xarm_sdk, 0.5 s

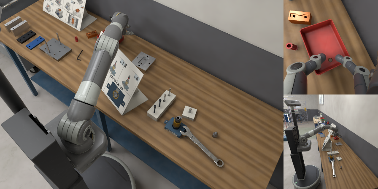R 748 492 62, 21 47 -86, 94 -32 5, 25, tips 0 -25 176, 30 122 159, 0 23 178, -30 122 159. Base. Camera -120 -546 1237, 43 39 -81, 68 -73 1
arm.set_servo_cartesian([748.0, 492.4, 62.1, 176.3, -30.8, 73.0])
arm.set_gripper_position(140)
arm.move_thumb(0.0, -25.3, 175.5)
arm.move_index(30.3, 121.6, 159.4)
arm.move_middle(0.0, 23.0, 177.9)
arm.move_ring(-30.3, 121.8, 159.4)
base.move(0.0, 0.0, 0.0)

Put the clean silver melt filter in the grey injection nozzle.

arm.set_servo_cartesian([747.6, 489.3, 80.6, 176.5, -30.5, 72.7])
arm.set_gripper_position(142)
arm.move_thumb(0.0, -25.2, 175.4)
arm.move_index(30.3, 124.3, 157.2)
arm.move_middle(0.0, 23.2, 177.9)
arm.move_ring(-30.3, 124.2, 157.5)
base.move(-0.1, 0.0, 0.0)
